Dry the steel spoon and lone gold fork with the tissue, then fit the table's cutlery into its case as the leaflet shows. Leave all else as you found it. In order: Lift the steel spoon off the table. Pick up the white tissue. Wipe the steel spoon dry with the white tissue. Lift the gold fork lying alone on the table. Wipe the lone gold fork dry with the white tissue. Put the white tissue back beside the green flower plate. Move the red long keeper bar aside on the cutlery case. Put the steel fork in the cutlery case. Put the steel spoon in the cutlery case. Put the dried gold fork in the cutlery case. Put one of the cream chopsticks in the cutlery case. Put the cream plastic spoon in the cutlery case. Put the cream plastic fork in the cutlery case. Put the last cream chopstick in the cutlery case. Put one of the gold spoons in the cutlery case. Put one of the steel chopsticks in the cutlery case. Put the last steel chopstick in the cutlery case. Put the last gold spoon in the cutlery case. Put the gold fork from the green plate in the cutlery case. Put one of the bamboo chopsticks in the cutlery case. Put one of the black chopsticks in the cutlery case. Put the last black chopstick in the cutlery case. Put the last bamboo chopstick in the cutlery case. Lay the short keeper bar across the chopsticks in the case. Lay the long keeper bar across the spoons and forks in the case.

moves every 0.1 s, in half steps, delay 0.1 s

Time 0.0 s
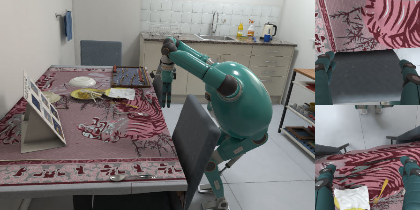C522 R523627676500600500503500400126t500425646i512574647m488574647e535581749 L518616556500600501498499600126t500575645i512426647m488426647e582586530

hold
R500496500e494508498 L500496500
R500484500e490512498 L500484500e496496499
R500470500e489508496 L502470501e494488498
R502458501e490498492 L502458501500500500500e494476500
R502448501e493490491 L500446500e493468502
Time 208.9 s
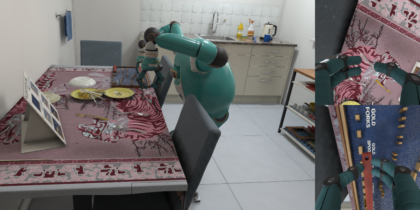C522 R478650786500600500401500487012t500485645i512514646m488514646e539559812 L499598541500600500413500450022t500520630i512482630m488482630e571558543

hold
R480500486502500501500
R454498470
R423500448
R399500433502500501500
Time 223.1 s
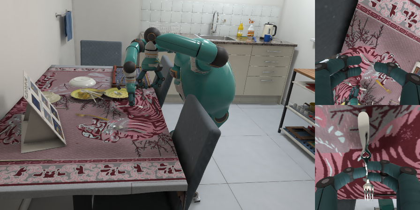C522 R471655626507600495493505600000t500490629i512507630m488507630e472580701 L499598541500600500413500450022t500520630i512482630m488482630e571558543

R499494517500510500500
R498484541503522499500
R493472576503538499500
R493464605504554500500
R494460623504564500500
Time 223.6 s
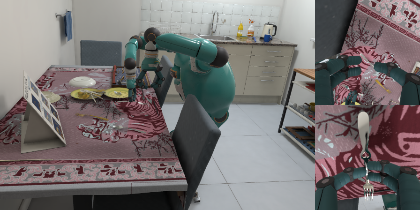C522 R470650641506600495520504598000t500490629i512507630m488507630e467574715 L499599541500600500413500450022t500520630i512482630m488482630e571558543

R496462628505566498500e490444617
R493470634505570498500
R492478635505572498500
R494488636505572498500
R493494638505572498500e530472624
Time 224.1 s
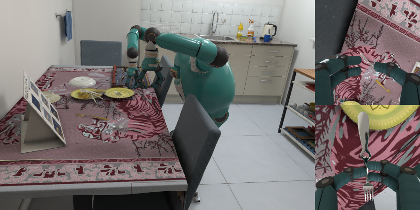C522 R469643672503600495570501571000t500490629i512507630m488507630e467563742 L499599541500600500413500450022t500520630i512482630m488482630e571558543

R493498638504572500500
R494498636504572500500
R494500636504572500500
R493500638504572500500
R493500638504570502500e585496606
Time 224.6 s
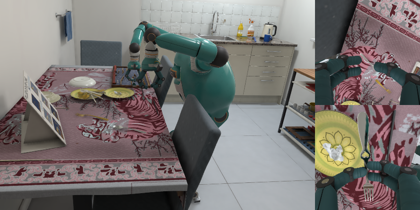C522 R468642712500600497600500505000t500490629i512507630m488507630e484559782 L499599541500600500413500450022t500520630i512482630m488482630e571558543

R494500636502570501500e597496600
R494500636502570501500
R493500638502572501500
R495506639502572501500
R495512639501572503500
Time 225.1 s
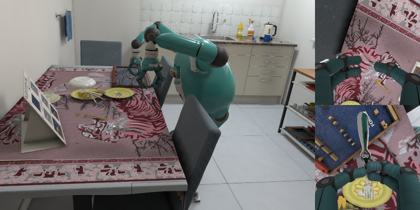C522 R466643749497600497581501442000t500490629i512507630m488507630e512561806 L499598541500600500413500450022t500520630i512482630m488482630e571558543

R497522635501570503500t500503499i500499500m500498499
R496530633501568503500
R495536624499562502500
R496540613499556502500e541510512
R497536591499546502500e527508508
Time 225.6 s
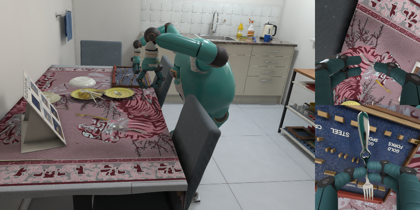C522 R465652782495600499534500406000t500490629i512507631m488507630e530563812 L499598541500600500413500450022t500520630i512482630m488482630e571558543

R497526569500536504500
R500518548501526503500
R500510529500516500500
R500504513
R501502503502502501500
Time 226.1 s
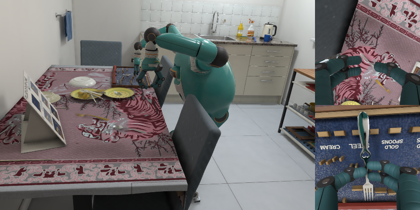C522 R465656794493600499513500401000t500490629i512507631m488507630e532563813 L499598541500600500413500450022t500520630i512482630m488482630e571558543

hold
hold
R495514497494500499500
R493528497487500499500
R495532497490498498500
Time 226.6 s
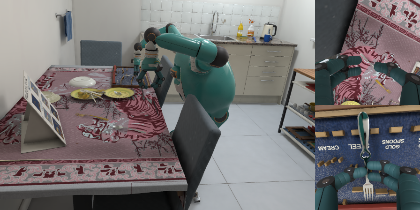C522 R464659793493600495512496401000t500490629i512507631m488507630e530564812 L499598541500600500413500450022t500520630i512482630m488482630e571558543

R498528499
R503522499497500501500
R504516500
R503510499
Rt500502499
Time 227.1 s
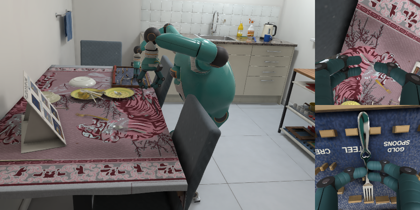C522 R464664793494600493513494401000t500490629i512507631m488507630e527564812 L499598541500600500413500450022t500520630i512482630m488482630e571558543

Rt500501500i500499500m500499500
Rt500499500i500501500m500501500
Rt500498500i500503500m500502500
Rt500496500i500504500m500504500
Rt500495500i500505500m500505500
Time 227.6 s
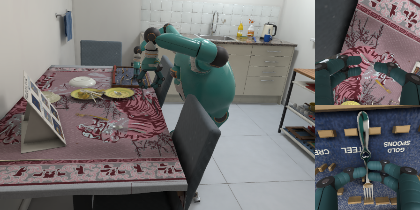C522 R464665793494600493513494401002t500489629i512508631m488508630e527564812 L499598541500600500413500450022t500520630i512482630m488482630e571558543

Rt500494500i500507500m500507500
Rt500496500
hold
hold
hold
R500496500
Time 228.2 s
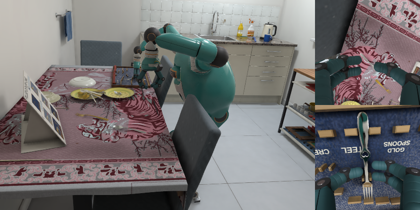C522 R464665793494600493513494401016t500483629i512516631m488516630e527564812 L499598541500600500413500450022t500520630i512482630m488482630e571558543

R499492502
hold
hold
hold
R501474498
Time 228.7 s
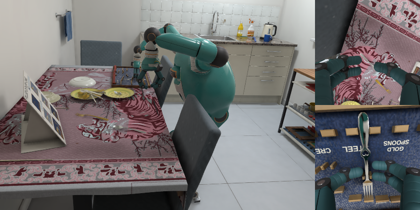C522 R464664793493600493513494401016t500483629i512516631m488516630e528564812 L499598541500600500413500450022t500520630i512482630m488482630e571558543

R500446491501496498500
R494430455502474501500
R491428414504450502500t500498500i500501500m500502501
R489436387506436501500
R487452372506430501500
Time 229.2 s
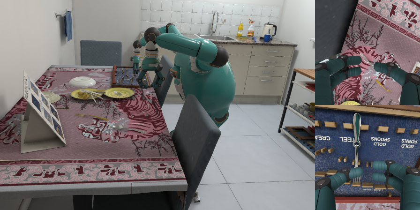C522 R463648781494600494537496407017t500482629i512516631m488516630e528562812 L499598541500600500413500450022t500520630i512482630m488482630e571558543

R488472364504424500500i500501500m500501500
R488484360504418500500
R488492360504416502500e398488450
R488492355504416502500e390484433
R490488356504418500500e392484423
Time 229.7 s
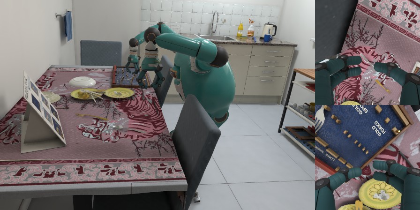C522 R460642745497600496590501456019t500481629i512517631m488518631e503560800 L499599541500600500413500450022t500520630i512482630m488482630e571558543

R492486357503418499500e398484411
R489482358503420499500
R489480363503422499500
R492480370501426498500
R492482384500430500500
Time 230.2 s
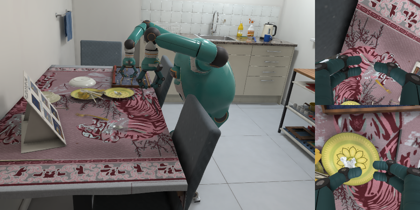C522 R458638712499600499597501522019t500481629i512517631m488518631e482557779 L499598541500600500413500450022t500520630i512482630m488482630e571558543

R494486404500442500500e462496416
R495488425500454500500
R497492450500470500500
R498496471500482500500
R497498488
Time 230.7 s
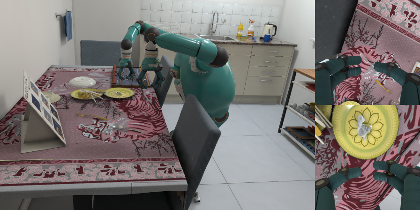C522 R456634687500600500574500567019t500481629i512517631m488518631e472557757 L499599541500600500413500450022t500520630i512482630m488482630e571558542

hold
R500500500
hold
B500500501
B501503510
B503508526
